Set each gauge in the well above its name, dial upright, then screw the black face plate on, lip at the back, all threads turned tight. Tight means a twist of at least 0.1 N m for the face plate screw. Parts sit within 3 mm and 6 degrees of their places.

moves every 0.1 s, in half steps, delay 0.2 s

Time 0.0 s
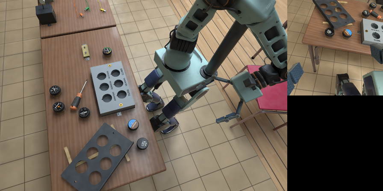C562 R578653319429567477444467576138e557557356

hold
B498502500
B491507500
B483514500
B475521500
B468527500
B463531500
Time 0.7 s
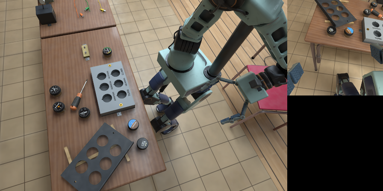C562 R584653317429567477444467576138e562557355

B461533500
B460533500
B462531500
B465529500
B471525500
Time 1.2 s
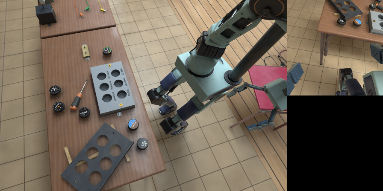C562 R611653312429567477444467576138e587557349

B478519500
B486512500
B494505500
hold
hold
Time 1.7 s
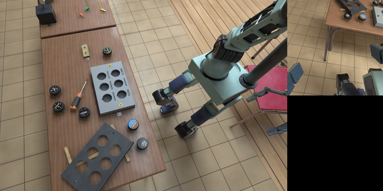C562 R627653308429567478444467576138e606557345

B500500500
R501506502501504497500
R499518506499510491500
R496534509499518484500
R496546517499528479500
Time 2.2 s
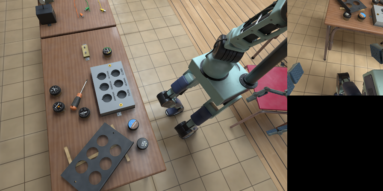C562 R627654308430568479445468577138e606558345

R501556521499538472500e473508484
R507562526499548468500e464510485
R512568530498558463500e459510488
R524572530496570460500e454510491
R534568528494584457500e446512493
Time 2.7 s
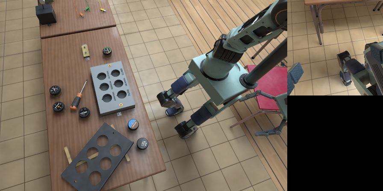C562 R627668314445583500469479593138e600559342

R545560519496594455500e439514496
R555550505498604456500e433516499
R561538485500616458500e429518504
R560522460502626458500e425520512
R550508433507634458500e420520519
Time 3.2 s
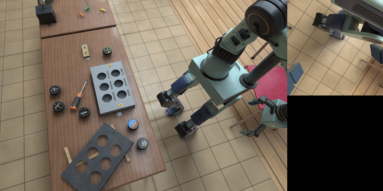C562 R639685318495597525548480586138e586563339

R532496407510642459500e416522529
R504486382514646458500e416524536
R467480365517648456500e417526545
R424478356519650455500e421528554
R381478360520650452500e425528561
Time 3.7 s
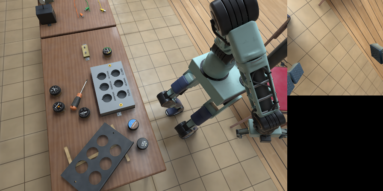C562 R647685295553585497582448478138e565569345

R343482374519646451500e431528567
R311492399517642452500e439530571
R290500436515638453500e445530574
R278504469510634451500e454526578
R277516505507626455500e464526574
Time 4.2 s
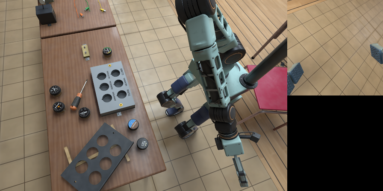C562 R607681261540567437467447422138e546576361

R290522534505616459500
R309526561504606465500
R330528578501598468500
R353528590500588474500
R379526590499576479500e495510545
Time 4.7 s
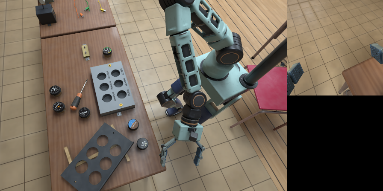C562 R550686269486566426402482503138e536583382

R409522581500562486500e500506533
R433518570500550488500e500506526
R452512556500538493500e501504521
R471508537500524496500e500504512
R488504515501510497500e499500503
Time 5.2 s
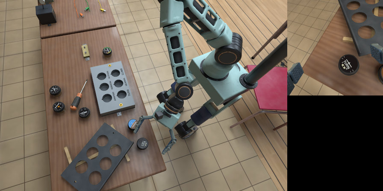C562 R522692291457570443420499560138e535587396

Re499498498
R500500500501500502500
hold
hold
R498518497500500500460
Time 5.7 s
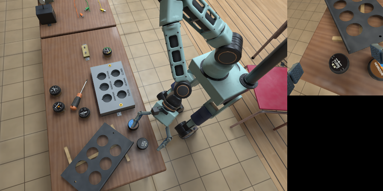C562 R520692294454571447425500566138e534588398

R496538493500500500460
R496544493498500501460
R497542495498500501460
R499536498500500500460
R500530500500500500469
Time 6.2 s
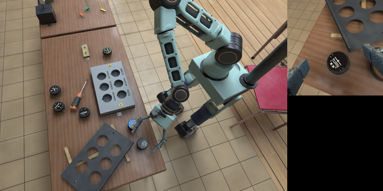C562 R519700293453570446425500566108e529595396

R500516500
hold
hold
hold
hold
R500500500500500500460
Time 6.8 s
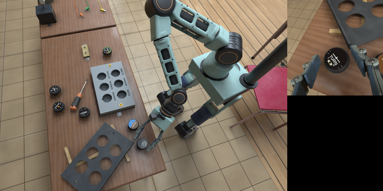C562 R519705293453570446425500566069e526602395

R500500500500500500460
R500500500500500500460
R500500500500500500460
R500500500500500500490
R500500500500500500490
R500500500500500500490
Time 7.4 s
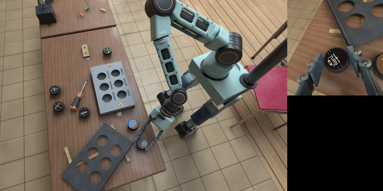C562 R519705293453570446425500566053e526602395

hold
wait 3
R500480500500498500500
R500460500500496500500
R499448506500492500500
R495442515500488500500
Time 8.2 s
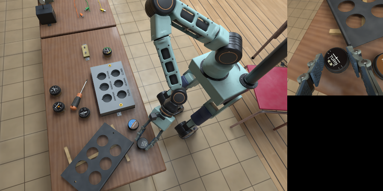C562 R519704293453570446424500565052e526600395

R484442538500484500500
R473448562500480500500
R463464580500478500500
R458478588498478501500
R456490589498478501500
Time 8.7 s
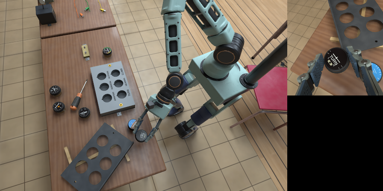C562 R515689301461571441417500555052e542582409

R458496588500478500500
R456500589500478500500
R456500591500478500500
R459500589500480500500
R459500589501480502500
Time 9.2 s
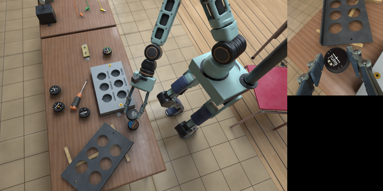C562 R503686325474570433407500536052e558578427

R460502584500480500500
R463506577500482500500e494526520
R472512560500486500500e489528521
R480514543501488502500e486526516
R486520527501490502500
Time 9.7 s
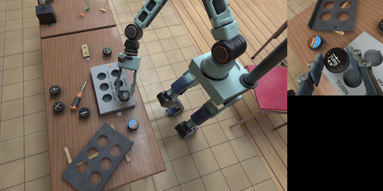C562 R492687350488570430401500517052e560582434

R492522514500494500500
R497514507
hold
hold
hold
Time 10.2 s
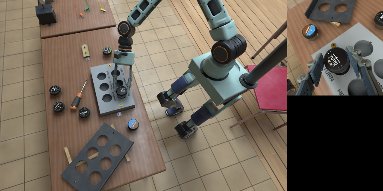C562 R489692357493570429400499509052e556588437

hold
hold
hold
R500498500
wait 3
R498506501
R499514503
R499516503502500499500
